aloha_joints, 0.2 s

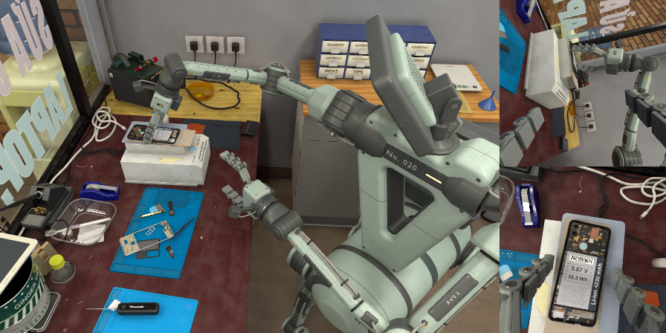R joints -48 67 71 103 -117 94 37, 360 -698 155, 25 -32 -91, -78 -62 0, 87. L joints 44 -3 -80 99 46 -15 89, 320 -401 164, -3 -100 0, 0 0 100, 116. Torso joints 254. Camera 790 231 910, -49 -55 -68, -75 66 0
[0.768, -0.056, -1.403, 1.723, 0.804, -0.269, 1.548, 1.00, -0.839, 1.162, 1.241, 1.790, -2.044, 1.642, 0.650, 0.75, 0.254]

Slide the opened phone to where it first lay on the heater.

[0.768, -0.056, -1.403, 1.723, 0.804, -0.269, 1.548, 1.00, -0.838, 1.163, 1.244, 1.789, -2.043, 1.646, 0.650, 0.75, 0.254]
